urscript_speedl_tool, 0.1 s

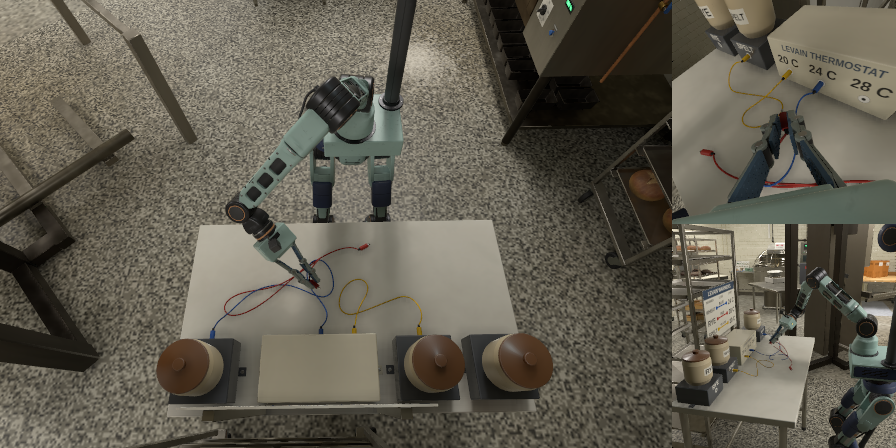R -88 980 315, 60 62 -50, -65 1 -76, 13. Base. Camera 1092, -1 89 45, 100 2 0

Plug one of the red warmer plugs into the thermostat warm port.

speedl(in_tool([0.005, 0.114, 0.006, -0.62, 0.03, 0.40]), a=5)
rq_move(255)
set_base([0.000, 0.000, 0.00])
